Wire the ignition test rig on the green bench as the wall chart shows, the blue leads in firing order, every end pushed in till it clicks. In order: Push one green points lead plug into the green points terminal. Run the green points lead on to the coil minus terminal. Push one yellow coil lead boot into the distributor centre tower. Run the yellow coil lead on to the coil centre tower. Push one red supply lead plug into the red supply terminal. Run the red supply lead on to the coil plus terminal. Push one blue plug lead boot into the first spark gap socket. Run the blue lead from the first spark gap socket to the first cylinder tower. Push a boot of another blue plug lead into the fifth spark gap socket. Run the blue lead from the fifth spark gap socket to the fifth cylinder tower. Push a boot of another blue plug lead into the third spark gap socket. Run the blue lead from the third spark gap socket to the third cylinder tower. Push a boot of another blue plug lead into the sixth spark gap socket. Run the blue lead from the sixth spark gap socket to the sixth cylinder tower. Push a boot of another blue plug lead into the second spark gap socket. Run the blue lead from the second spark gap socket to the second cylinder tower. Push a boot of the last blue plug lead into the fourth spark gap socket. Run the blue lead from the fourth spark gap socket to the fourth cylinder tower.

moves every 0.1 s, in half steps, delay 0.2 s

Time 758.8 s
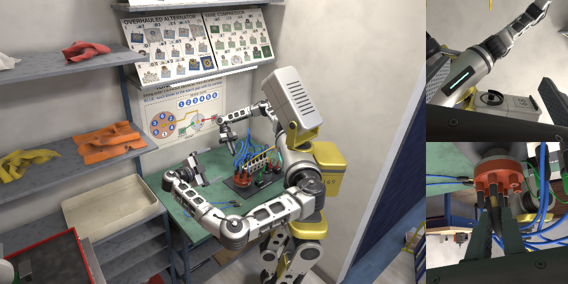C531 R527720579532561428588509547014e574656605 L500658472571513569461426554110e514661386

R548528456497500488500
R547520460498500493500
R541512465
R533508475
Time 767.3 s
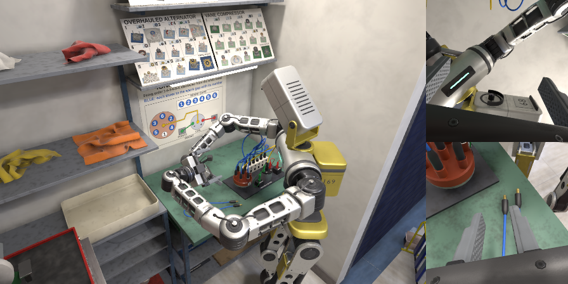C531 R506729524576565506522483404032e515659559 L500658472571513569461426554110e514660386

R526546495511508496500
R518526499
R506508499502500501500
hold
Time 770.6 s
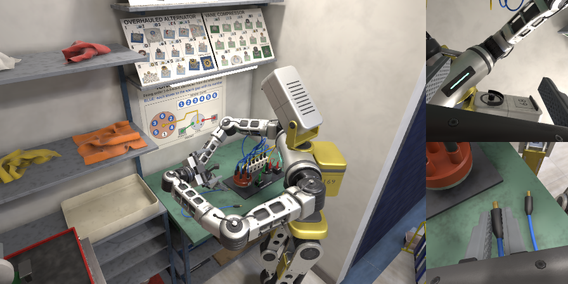C531 R515741526574566509527482406014e517663563 L500658471571513569461426554110e514661386

R438456556467474521500
R442460564470474520500
R449464569470474520500e525474536
R457468578470474520500e532474541
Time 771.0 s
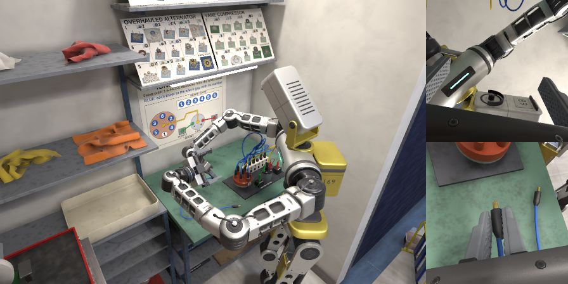C531 R499729538561579503551463422014e521656571 L500658472571513569461426554110e514661386

R464470583472474521500
R473476587475474521500
R483480590476474519500
R497484595477472521500
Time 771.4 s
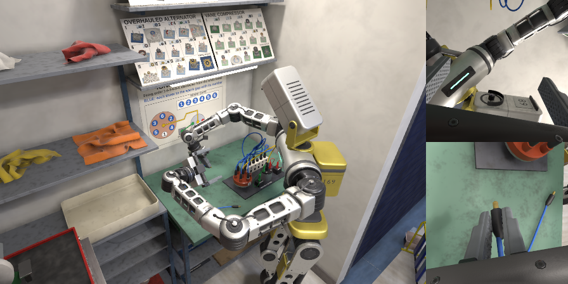C531 R490721554549587496571458443014e528651580 L500658471571513569461426554110e514661386

R510490597480470520500
R524494595481470519500e560498547
R535498593483468517500e562496544
R545502590484468515500
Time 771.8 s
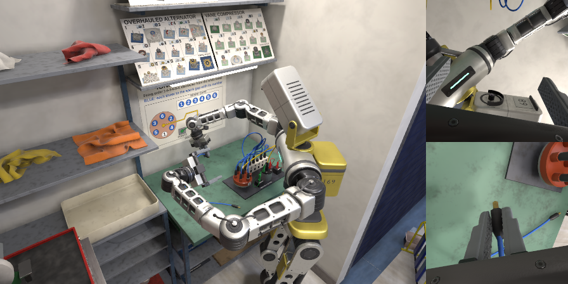C531 R488718572538592490584461463014e538651590 L500658471571513569461426554110e514661386

R553506586484468515500
R562508581485468514500
R570510574485468514500
R576512566482468511500
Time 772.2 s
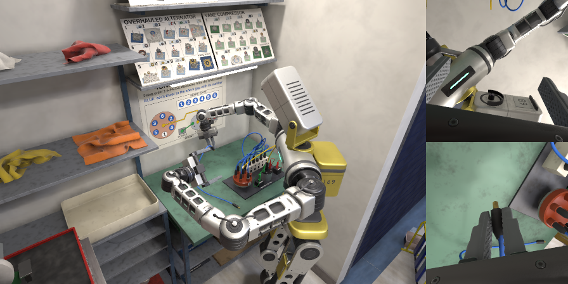C531 R498718594528595485595471492014e553651599 L500658471571513569461426554110e514661386

R580514557480466510500
R584514545477466508500
R588514535476466505500
R594516525475466504500
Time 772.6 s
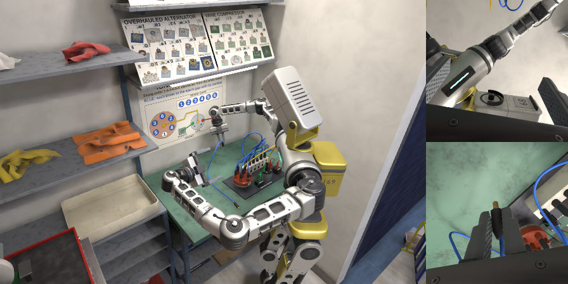C531 R514721609524595478596480519014e570654604 L500658472571513569461426554110e514661386

R598518515473466503500
R603520502472468501500
R606522488472470501500
R603524469477474501500e570506492
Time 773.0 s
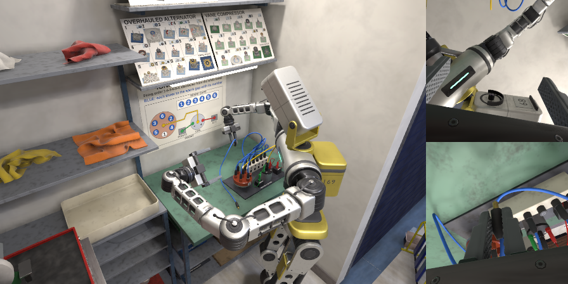C531 R534724614527591467589490545014e583655606 L500658471571513569461426554110e514661386

R594524453483480500500e574508487
R576520444488488499500e567506487
R556516444493494500500e555502486
R539512454
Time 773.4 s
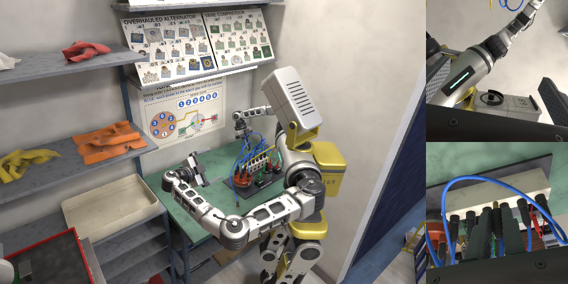C531 R556729608534584459578499562014e599657604 L500658472571513569461426554110e514661386

R526506465
R514502481
R505500494
R500500500
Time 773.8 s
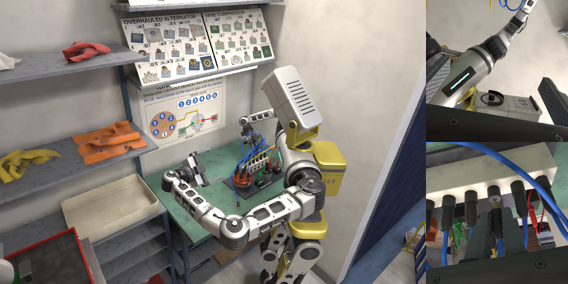C531 R565732598535583457577501564014e609657602 L500658471571513569461426554110e514661386

hold
hold
hold
R500502500
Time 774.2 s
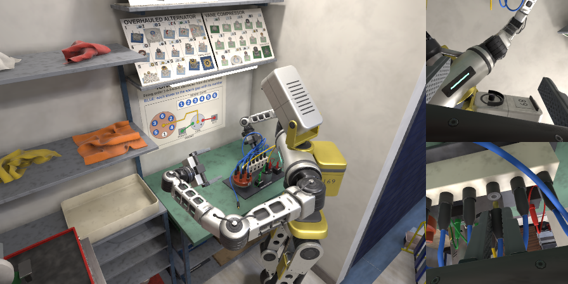C531 R566732597535583457577501564014e609657601 L500658472571513569461426554110e514661386

R500506500
R500510500
R500512500
R500512500
R498512499
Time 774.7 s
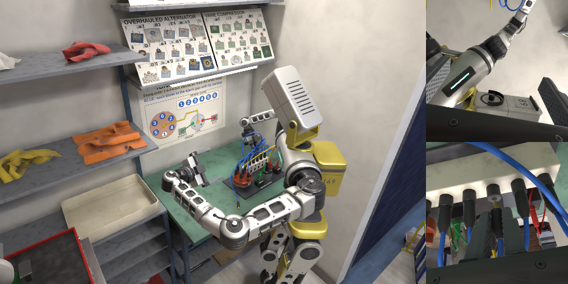C531 R566733597535583457577501564014e609657602 L500658471571513569461426554110e514661386

R498512499
R500514500
R500514500502500501500
R501514498
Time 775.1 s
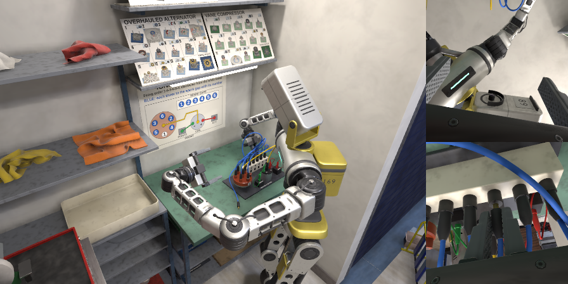C531 R566736597535583457577501564014e607656602 L500658471571513569461426554110e514661386

R501518498502500504500
R501520498
R501520498
hold
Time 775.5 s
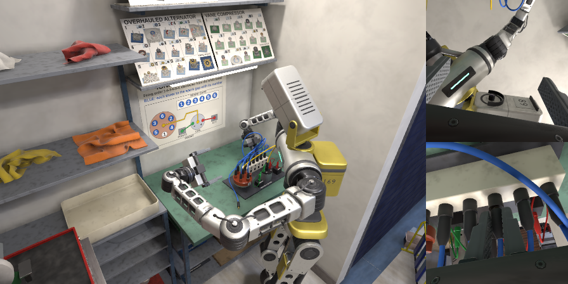C531 R566737597535584458576501564014e607656602 L500658471571513569461426554110e514661386

hold
hold
R501510498
R501504498503502502510
R501502498
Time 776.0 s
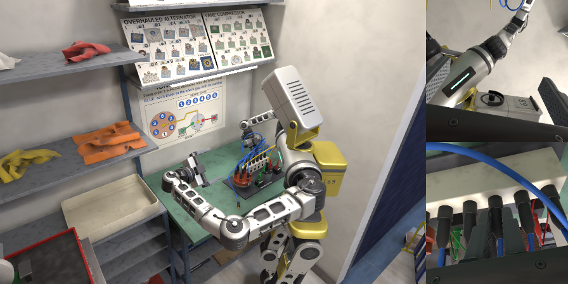C531 R566738597535583457576501565014e606656602 L500658471571513569461426554110e514661386

hold
hold
hold
hold
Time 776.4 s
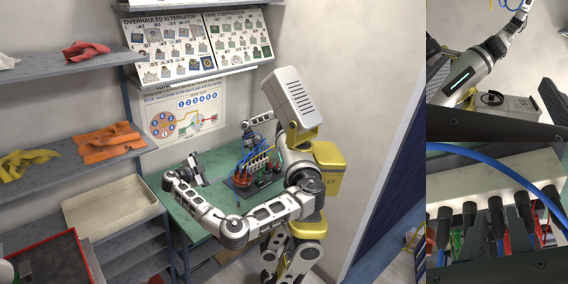C531 R566738597534584458577501564024e607656602 L500658471571513569461426554110e514661386

R486490519
R470480537
R446466550502500504500
R426454550506500509500
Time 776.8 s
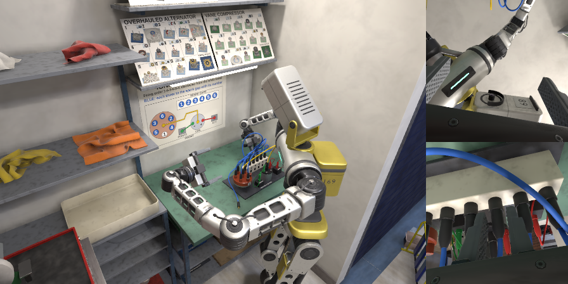C531 R564737600534584458577501564024e607656602 L500658471571513569461426554110e514661386

R408442527512502514500
R398434497516502519500e478504503
R397432471518502523500
R401436456518504523500
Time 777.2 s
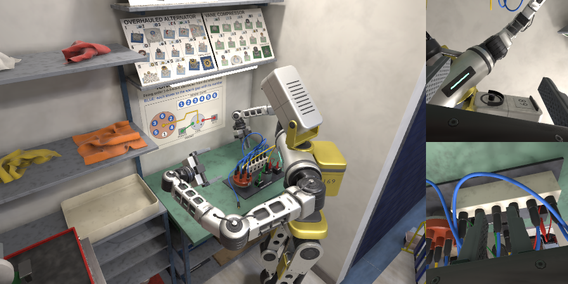C531 R547726607526589463577503563024e598656604 L500658472571513569461426554110e514661386

R406440445518504523500
R406440438518504523500
R408442432516504522500
R411442429515504521500
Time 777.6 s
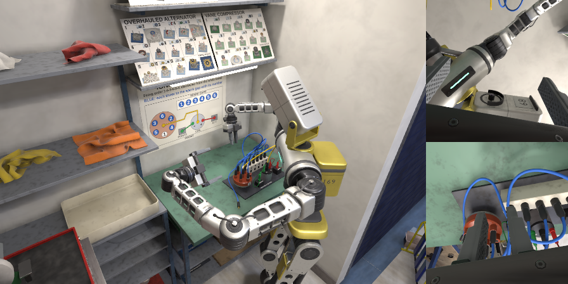C531 R526712598510596475578508562024e594656605 L500658472571513569461426554110e514661386

R412444427515504521500
R414446424516502519500
R415446423516502519500
R417446421515504521540e417468484
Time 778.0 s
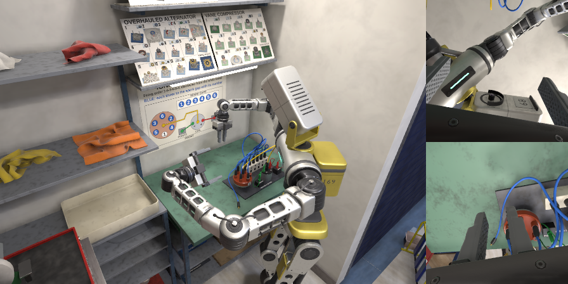C531 R507699582494599487578513561024e582653606 L500658472571513569461426554110e514661386

R418446419515504521540e417462478
R418446419515502521540e411462469
R417448417513502520540e408462459
R420448416513504520528e410460451
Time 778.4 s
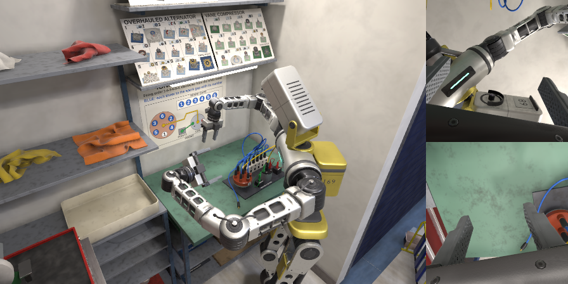C531 R489688565479598499577517561079e564647603 L500658472571513569461426554110e514661386

R422448417514504518500e414458441
R423450419514502518500e418458432
R430454423513502517500
R438458432509502514500
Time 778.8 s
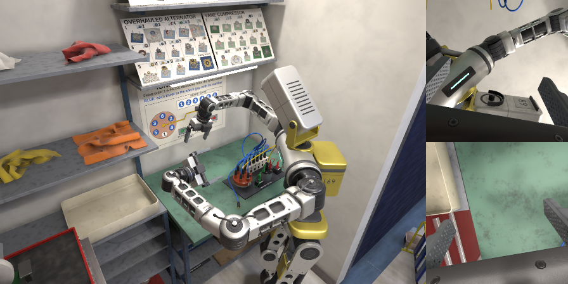C531 R471676547467594510576521561110e544638592 L500658472571513569461426554110e514661386

R450466446508500513500
R463476460507500510500
R479486477
hold
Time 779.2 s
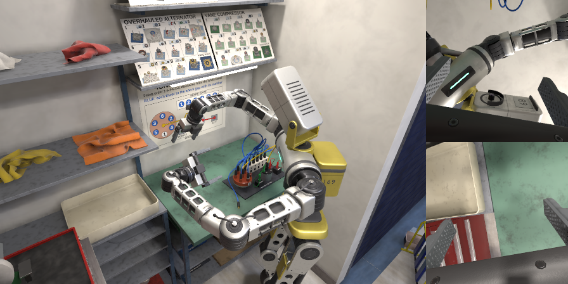C531 R459668533458589517575523562110e531631578 L500658471571513569461426554110e514661386

R500500500
hold
hold
hold
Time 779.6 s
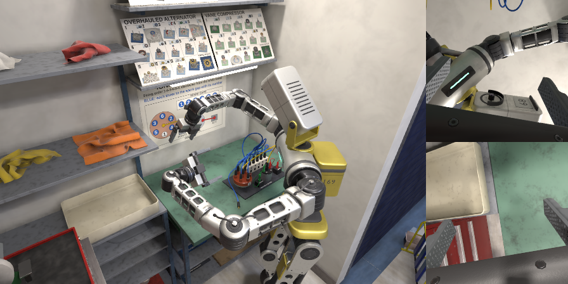C531 R457667532457588518574524562110e529630575 L500658472571513569461426554110e514661386

B499500497
B497500488
B494500476
B490500463
R502500504 L501500503 B487501451
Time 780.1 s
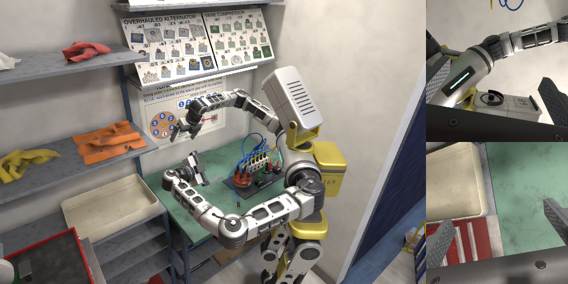C531 R459667533457588519575524561110e531630576 L500658473572513568461426555110e513661387

B485501441
L502500501 B483501433
R502500501 B481501428
B480501424
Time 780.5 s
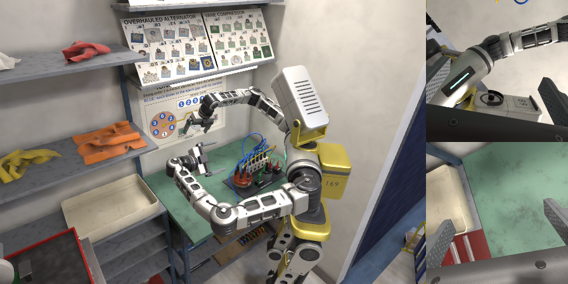C531 R473667551460588524583524550110e550630583 L506658485581513557470426560110e507661399

R502498501 L502498501 B480501423
R500498500500502500500 B481502425
B482502429
B483501434
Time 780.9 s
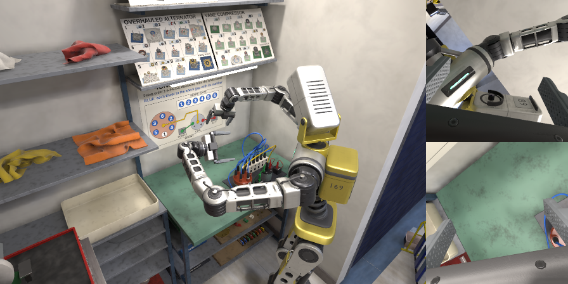C531 R506667578467588534593524528110e584630590 L521658506593513535486426565110e501661420

B485500442
R498500500 B487500452
B490501463
L496502498 B494501476
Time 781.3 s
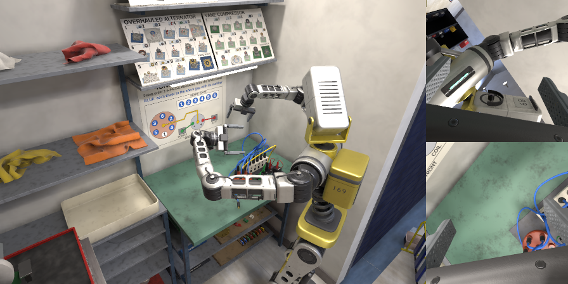C531 R534667592474588539597524509110e614630588 L535658519598513517498426567110e499661438

B498500489
R496502498500498500500 L496502498
hold
hold
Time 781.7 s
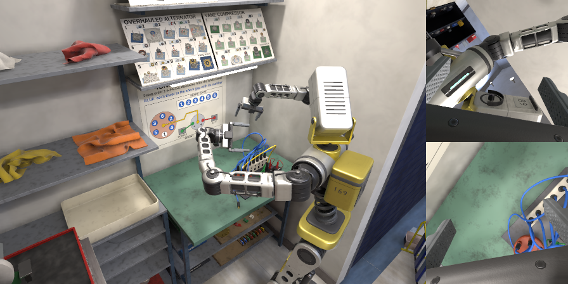C531 R543667595477588541597524503110e626630586 L540658522599513511502426567110e499661446

hold
hold
hold
E514501
E542503
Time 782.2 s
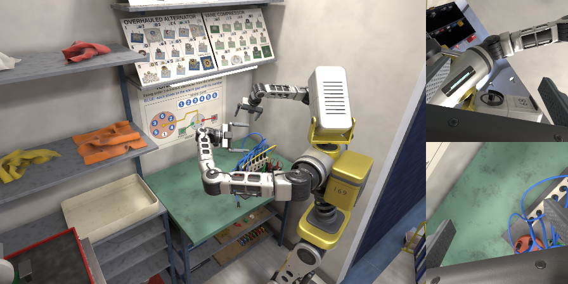C531 R543667595476588541597524504110e626630586 L539658522599513511502426567110e499661445

E576506
E604508
E615509
E607508
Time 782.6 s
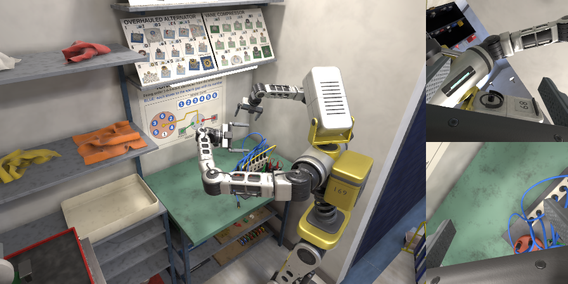C531 R543667595476588541597524504110e626630586 L540658522599513511502426567110e499661446

E580506
hold
hold
hold
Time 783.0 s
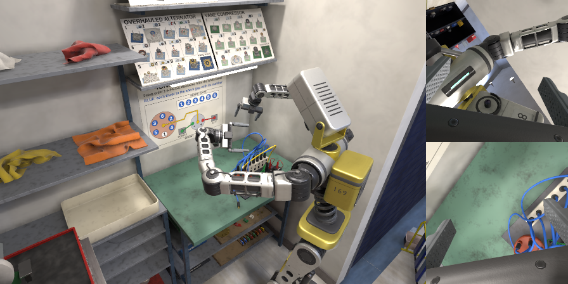C531 R543667595476588541597524504110e626630586 L539658522599513511502426567110e499661446

hold
hold
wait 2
L504520501500504510460
L506544502502510521460
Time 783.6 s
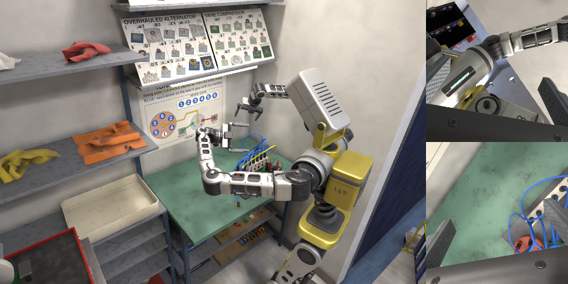C531 R543667595476588541597524504110e626630586 L540658522599513511502426567110e499661446

L510570503504514531460
L512590501505518539462
L512602501503524545500e508490536
L507604500504526548500e509488534
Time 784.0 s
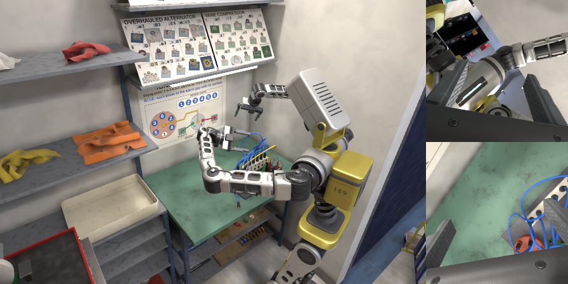C531 R543667595476588541597524504110e626630586 L541667522596526505516426565068e500661448

L503602500504528548500e511490536
L500600497504530548500e512494537
L494598501501530548500e516494542
L489594502501532548500e517494543
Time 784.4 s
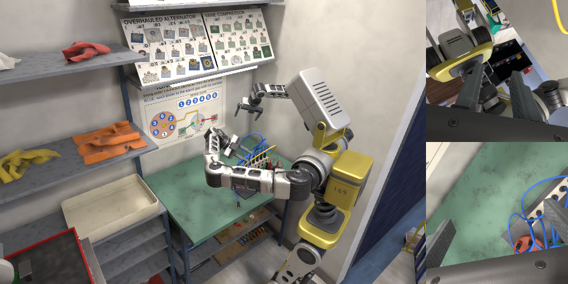C531 R543667595476588541597524504110e626630586 L543689522582557489552436556033e502659456

L483590502501532548500e519492547
L478588503499534547500
L472586504499534544500
L468586503499534544500
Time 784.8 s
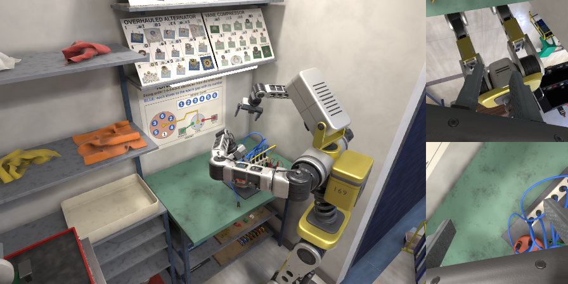C531 R543667595476588541597524504110e626630586 L540710522552581474583460539033e505658465

L466580502498530539500
L470574500499524532500
L479566494499516522500
L488554489500510513500
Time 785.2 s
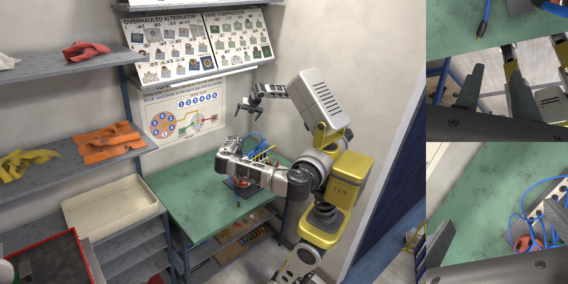C531 R543667595476588541597524504110e626630586 L534728523517592464598489517033e511660474

L496532492
hold
hold
hold
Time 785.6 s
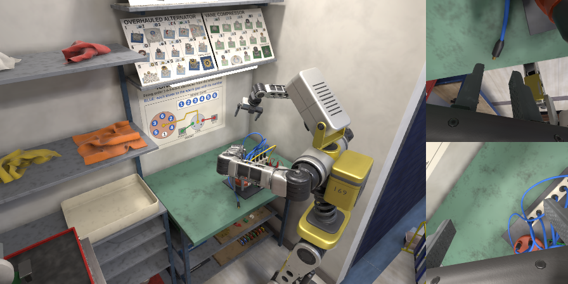C531 R543667595476588541597524504110e626630586 L531739521503593463600500508033e513664476

L501532488500504500496
L501562478500508500500
L502574474500510500500
L502566477500512500500
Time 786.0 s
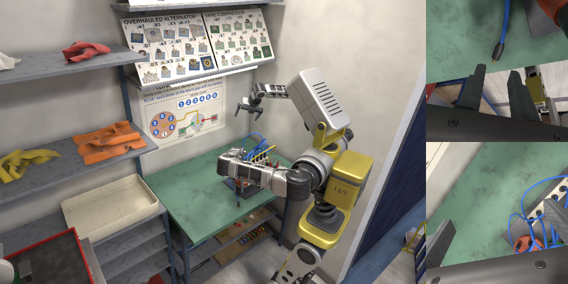C531 R543667595476588541597524504110e626630586 L531744520503593463600500507029e513665476

L503554480
L502540487
L500524493
L501514496
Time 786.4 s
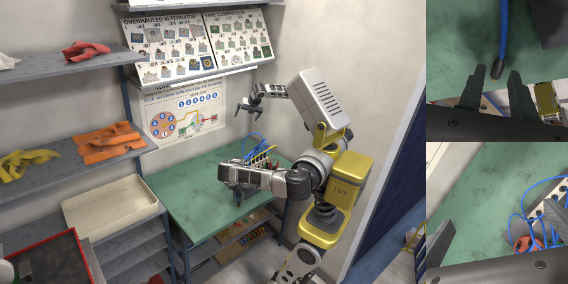C531 R543667595476588541597524504110e626630586 L531756515500593463600500500029e513672474

hold
hold
hold
L500500500500500500472
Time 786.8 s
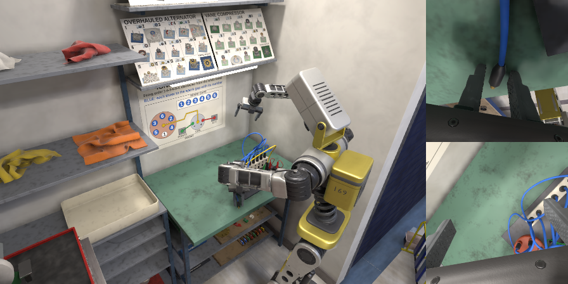C531 R543667595476588541597524504110e626630586 L531760514500593463600500501029e514674474

hold
L500500500
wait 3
L500476500503498502500
L499452502506496505500e480460487
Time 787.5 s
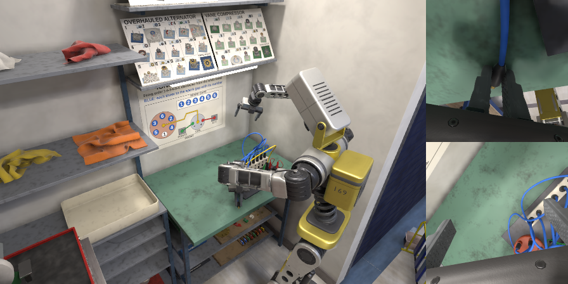C531 R543667595476588541597524504110e626630586 L531760514500593463600500501014e514674474

L498426503514490508500e472442481
L499410504519484512500
L500400507524480515500
L502398507525478516500
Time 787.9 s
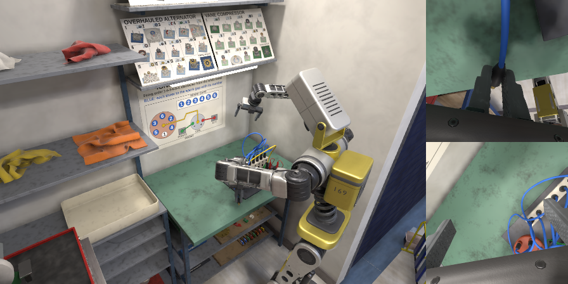C531 R543667595476588541597524504110e626630586 L531750515498595468600503504014e510667471

L506398509528476516500
L513400512529474514500
L524400518528472509500
L538404523528474503500
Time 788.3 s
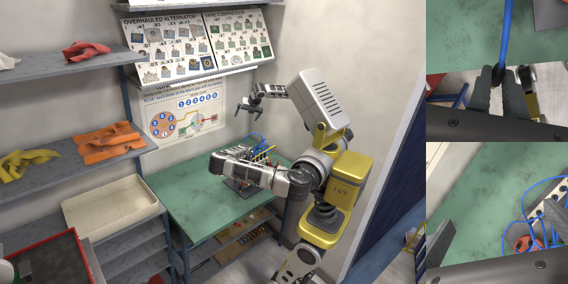C531 R543667595476588541597524504110e626630586 L532728516490599486597513522014e504652463

L554422531530476500500
L567444538534478501500
L564476538535480507500
L555500534538482513500
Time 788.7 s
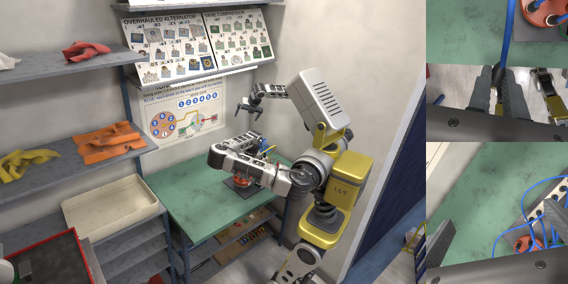C531 R543667595476588541597524504110e626630586 L540709521487599506590509543014e504642461

L544518528537484521500
L538524526536484522500
L534530525536482525500
L529534524537482528500
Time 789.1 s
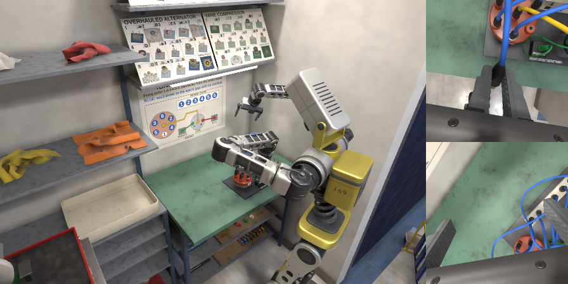C531 R543667595476588541597524504110e626630586 L552707528475592530583504556014e509640470

L525536526536482529500
L521538528536484529500
L517536528532486527500
L512532527528488523500
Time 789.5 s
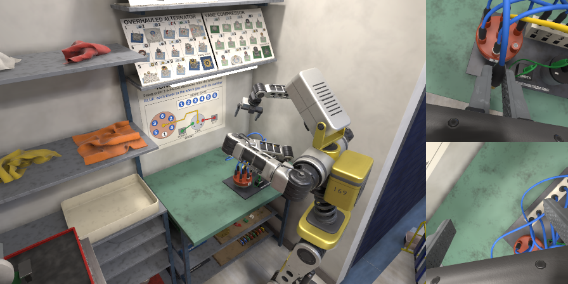C531 R543667595476588541597524504110e626630586 L558714534453575547574503568014e521645486

L505526524521490518500
L500520520516492512500
L499512512
L499504504502500501500
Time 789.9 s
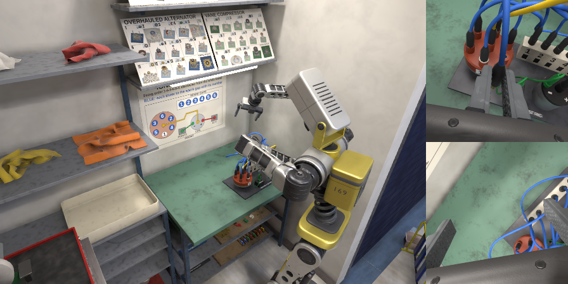C531 R543667595476588541597524504110e626630586 L561721539438556555567501574014e535654497

hold
hold
L496508509502498504500
L490516520507496508500
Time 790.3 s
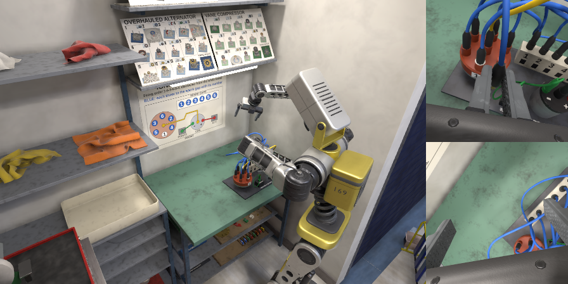C531 R543667595476588541597524504110e626630586 L561723541435550557565500576014e537656498

L479520534510496507500
L469520544510496507500
L463516545
L464512541e486512492
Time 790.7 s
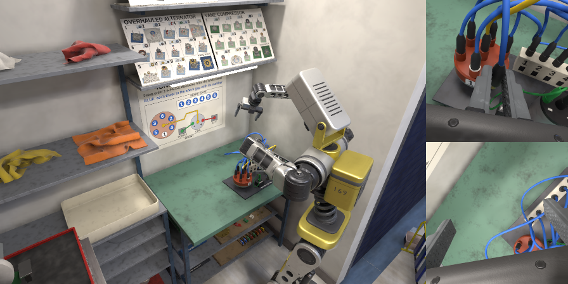C531 R543667595476588541597524504110e626630586 L558725546431545557564499577014e539658499

L469506531502500501500e481522488
L478504523e483514490
L489502512
L496500505
